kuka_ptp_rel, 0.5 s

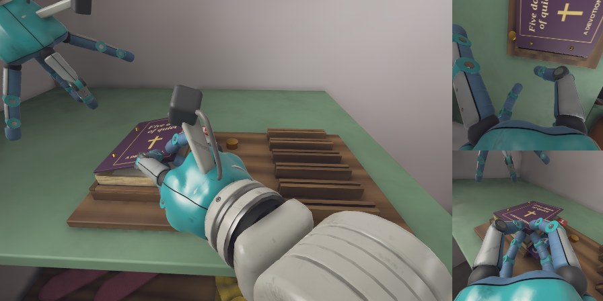R joints 1 -4 -50 111 -4 -32 124, 361 128 78, 65 74 -16, 56 -61 -56, 14, tips 0 -14 122, 13 0 123, 0 13 122, -12 0 123. L joints 63 83 -67 125 -101 59 -61, 434 293 117, 30 -21 -93, -51 -86 3, 31, tips 0 23 123, 96 0 108, 0 -22 123, -96 0 108. Torso joints 403. Base. Head 12 34. Camera 164 18 234, 82 17 -55, 20 -98 0

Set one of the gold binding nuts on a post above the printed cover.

R: PTP_REL {A1 -0.63, A2 14.20, A3 0.44, A4 17.30, A5 8.42, A6 -5.72, A7 1.58}
R: GRIP(20.0)
R: SET_index({index_x -1.0, index_y 0.0, index_z -0.3})
L: PTP_REL {A1 6.55, A2 -7.80, A3 -2.16, A4 -8.11, A5 6.40, A6 11.41, A7 8.55}
L: GRIP(31.8)
